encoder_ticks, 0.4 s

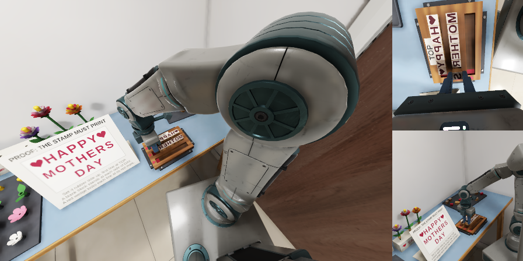R joints -31 -1 9 127 1 55 112, 316 216 60, -1 0 -100, -95 -30 1, 23. Torso joints 327. Camera -4 129 531, 59 -18 -79, -28 -96 0
1696,2035,2149,3492,2054,2669,3322,23,327

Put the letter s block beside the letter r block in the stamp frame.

1697,2046,2150,3503,2052,2647,3322,0,327
